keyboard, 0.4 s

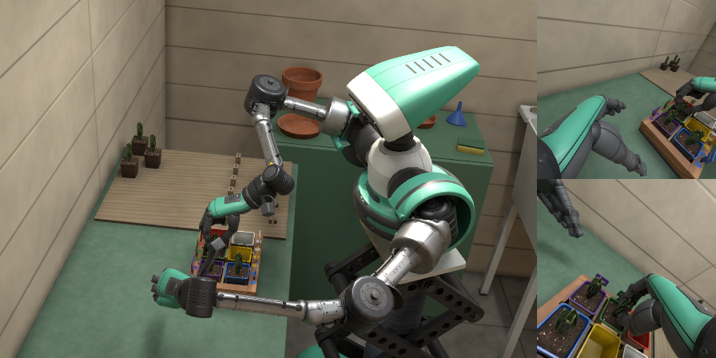R -55 1006 1335, -20 98 -5, -98 -20 1, 8, tips 14 33 124, 24 58 126, 6 55 124, -10 43 56, -22 42 51. L -97 981 1134, 28 72 64, 91 0 -41, 96, tips 15 12 123, 21 -106 124, 4 -106 125, -13 -107 122, -28 -104 102. Base. Camera 1964, 4 52 85, 100 -7 0

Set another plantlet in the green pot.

R> r1 thumb -2 -8 2 index 2 9 3 middle 0 2 0
